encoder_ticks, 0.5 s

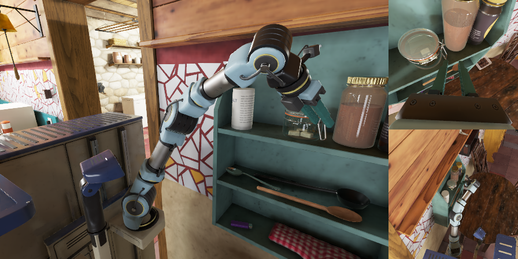R joints 63 26 -66 51 75 98 117, 255 -714 1554, 61 -45 -65, -59 -80 0, 25. Torso joints 752. Camera -304 -685 1679, 82 50 -30, 52 -86 -2
2761,2344,1298,2624,2901,3160,3382,25,752

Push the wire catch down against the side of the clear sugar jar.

2819,2321,1311,2596,2905,3214,3384,80,752
